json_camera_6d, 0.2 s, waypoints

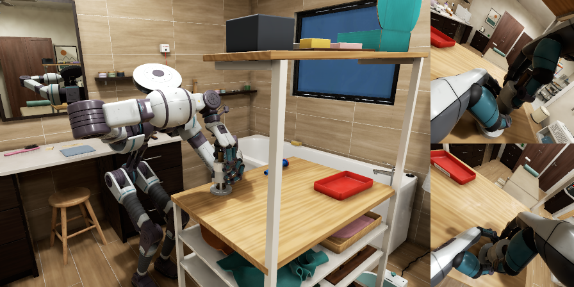R 30 79 1139, -10 90 42, 57 40 -72, 51, tips 23 21 153, 30 91 154, 6 94 155. L 28 137 1155, -56 60 -57, -78 -15 60, 45, tips 23 -22 153, 30 -86 155, 6 -88 154. Camera 519, -2 -96 -28
{"right": {"position": [0.030, 0.079, 1.139], "rotation": [0.818, -0.162, 0.551, 0.566, 0.398, -0.722], "gripper": 0.051, "thumb": [0.023, 0.021, 0.153], "index": [0.030, 0.091, 0.154], "middle": [0.006, 0.094, 0.155]}, "left": {"position": [0.028, 0.137, 1.155], "rotation": [-0.273, -0.785, -0.556, -0.783, -0.155, 0.602], "gripper": 0.045, "thumb": [0.023, -0.022, 0.153], "index": [0.030, -0.086, 0.155], "middle": [0.006, -0.088, 0.154]}}

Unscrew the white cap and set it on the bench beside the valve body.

{"right": {"position": [0.030, 0.079, 1.138], "rotation": [0.483, -0.248, 0.840, 0.862, 0.299, -0.408], "gripper": 0.037, "thumb": [0.024, 0.047, 0.148], "index": [0.030, 0.076, 0.151], "middle": [0.006, 0.085, 0.152]}, "left": {"position": [0.027, 0.137, 1.155], "rotation": [-0.273, -0.786, -0.555, -0.781, -0.156, 0.605], "gripper": 0.029, "thumb": [0.024, -0.049, 0.147], "index": [0.029, -0.066, 0.150], "middle": [0.006, -0.079, 0.152]}}
